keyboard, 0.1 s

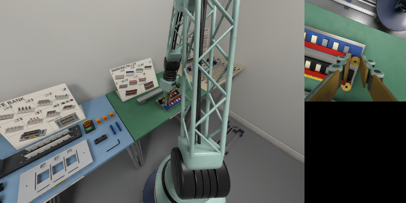R 118 642 620, 0 100 0, -66 0 -75, 23. Camera 717, 0 71 70, 100 0 0

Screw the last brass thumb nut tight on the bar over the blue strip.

> e8 x9
